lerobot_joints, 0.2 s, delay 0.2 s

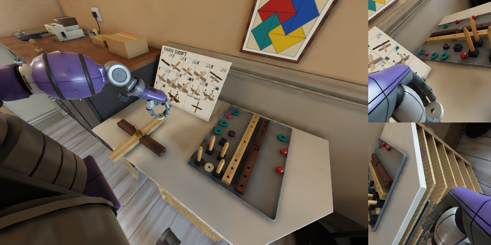R joints -32 37 -18 133 -146 5 -97, 172 -53 17, 23 96 -15, 70 -27 -66, 5, tips 15 37 124, 21 56 125, 4 56 125, -13 57 121. L joints 128 108 -108 118 95 -43 -21, 384 418 125, 0 0 -100, -91 42 0, 29, tips 15 -25 124, 24 -68 126, 6 -68 125, -10 -40 62. Torso joints 329. Base. Head 45 47. Camera 169 57 509, 48 48 -73, 71 -71 0
{"right_j1.pos": -32.1, "right_j2.pos": 37.5, "right_j3.pos": -18.0, "right_j4.pos": 133.2, "right_j5.pos": -146.3, "right_j6.pos": 4.6, "right_j7.pos": -96.8, "right_grip.pos": 5, "right_thumb_x.pos": 14.7, "right_thumb_y.pos": 36.8, "right_thumb_z.pos": 124.3, "right_index_x.pos": 21.3, "right_index_y.pos": 56.4, "right_index_z.pos": 125.4, "right_middle_x.pos": 4.1, "right_middle_y.pos": 56.2, "right_middle_z.pos": 124.8, "right_ring_x.pos": -12.8, "right_ring_y.pos": 56.9, "right_ring_z.pos": 121.3, "left_j1.pos": 127.6, "left_j2.pos": 108.5, "left_j3.pos": -107.6, "left_j4.pos": 117.8, "left_j5.pos": 95.0, "left_j6.pos": -43.3, "left_j7.pos": -20.7, "left_grip.pos": 30, "left_thumb_x.pos": 15.1, "left_thumb_y.pos": -24.5, "left_thumb_z.pos": 124.5, "left_index_x.pos": 23.5, "left_index_y.pos": -68.4, "left_index_z.pos": 125.6, "left_middle_x.pos": 6.3, "left_middle_y.pos": -68.1, "left_middle_z.pos": 125.2, "left_ring_x.pos": -9.9, "left_ring_y.pos": -40.3, "left_ring_z.pos": 62.4, "t1.pos": 328.8, "forward.pos": 0.0, "left.pos": 0.0, "turn_left.pos": 0.0, "pan.pos": 45.1, "tilt.pos": 46.9}

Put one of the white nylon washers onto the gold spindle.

{"right_j1.pos": -31.9, "right_j2.pos": 37.4, "right_j3.pos": -18.1, "right_j4.pos": 132.9, "right_j5.pos": -146.3, "right_j6.pos": 4.6, "right_j7.pos": -96.8, "right_grip.pos": 5, "right_thumb_x.pos": 14.6, "right_thumb_y.pos": 36.8, "right_thumb_z.pos": 124.3, "right_index_x.pos": 21.3, "right_index_y.pos": 56.6, "right_index_z.pos": 125.4, "right_middle_x.pos": 3.3, "right_middle_y.pos": 56.3, "right_middle_z.pos": 125.4, "right_ring_x.pos": -12.8, "right_ring_y.pos": 56.8, "right_ring_z.pos": 121.3, "left_j1.pos": 125.8, "left_j2.pos": 126.7, "left_j3.pos": -106.0, "left_j4.pos": 124.6, "left_j5.pos": 89.5, "left_j6.pos": -43.4, "left_j7.pos": -14.0, "left_grip.pos": 15, "left_thumb_x.pos": 16.1, "left_thumb_y.pos": -28.5, "left_thumb_z.pos": 123.5, "left_index_x.pos": 23.2, "left_index_y.pos": -66.3, "left_index_z.pos": 125.3, "left_middle_x.pos": 6.3, "left_middle_y.pos": -65.2, "left_middle_z.pos": 124.4, "left_ring_x.pos": -9.9, "left_ring_y.pos": -41.3, "left_ring_z.pos": 61.4, "t1.pos": 330.2, "forward.pos": 0.1, "left.pos": 0.0, "turn_left.pos": 0.0, "pan.pos": 45.0, "tilt.pos": 46.9}
